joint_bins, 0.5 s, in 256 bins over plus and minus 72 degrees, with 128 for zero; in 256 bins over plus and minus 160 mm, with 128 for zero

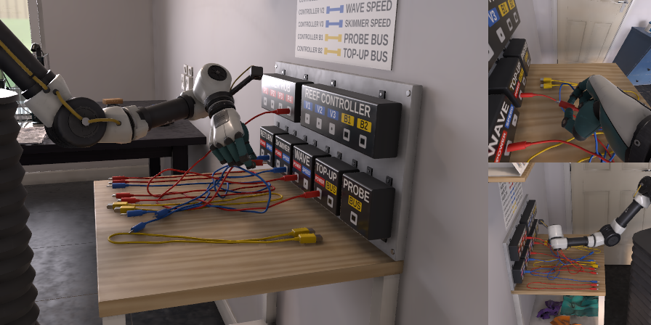R joints 29 14 70 -36 -109 138, 461 -486 98, 28 -42 -87, -81 -58 2, 1, tips 18 35 105, 19 56 110, 6 45 63, -10 43 55, -22 41 51. Torso joints 402. Base. Camera -252 -1156 373, 69 68 -26, 70 -71 1

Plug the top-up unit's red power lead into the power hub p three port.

138 113 139 111 130 100 0 128 128 128 128 128 128 128 128 128 128 128 128 128 128 128 128 128 128 128
